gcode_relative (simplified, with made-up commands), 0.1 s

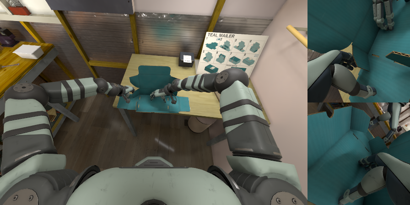R 546 -30 873, 3 3 -100, 19 98 3, 81, tips 12 -9 104, 17 87 105, 3 88 105, -11 88 102. L 555 159 904, 0 -1 -100, -90 44 -1, 64, tips 13 -1 104, 17 -78 105, 3 -78 105, -10 -78 102. Base. Head 0 58. Camera 118 3 1524, 53 0 -85, 0 -100 0

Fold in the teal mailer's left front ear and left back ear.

T1 G91 G1 X0.0 Y0.0 Z0.0 A0.0 B0.0 C0.0 S69.6
T2 G91 G1 X0.0 Y-14.4 Z-0.1 A-0.1 B0.2 C0.6 S64.1
